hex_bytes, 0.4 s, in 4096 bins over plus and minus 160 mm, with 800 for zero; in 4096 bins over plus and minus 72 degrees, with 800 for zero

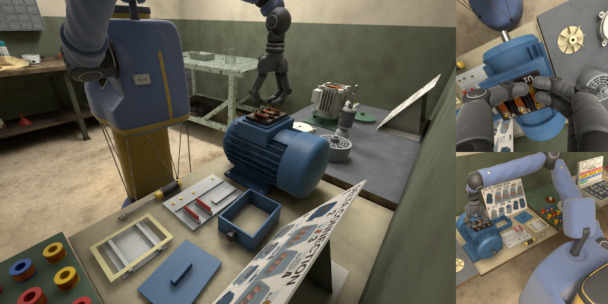R 153 266 801, -1 100 0, 93 1 36, 7, tips 0 -17 159, 15 10 158, -15 16 160. Camera 534, 1 51 86, 100 -2 0

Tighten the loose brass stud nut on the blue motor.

7E17BD7FF7FC7FF347F0C80080080080081380D8007F2800
